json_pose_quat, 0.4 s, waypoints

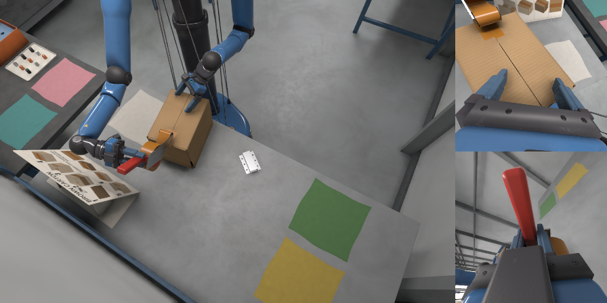R 656 -217 328, 35 93 -12, 57 -32 -76, 26. L 351 -69 222, 26 -66 -70, -93 -36 0, 94. Base. Camera 1106 80 1239, -43 1 -90, 13 99 -5
{"right": {"position": [0.656, -0.217, 0.328], "rotation": [0.571, -0.739, -0.128, -0.336], "gripper": 0.026}, "left": {"position": [0.351, -0.069, 0.222], "rotation": [0.217, 0.762, -0.520, 0.319], "gripper": 0.094}, "base": [0.000, 0.000, 0.000]}

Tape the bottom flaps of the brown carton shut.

{"right": {"position": [0.692, -0.235, 0.345], "rotation": [0.541, -0.735, -0.170, -0.371], "gripper": 0.000}}
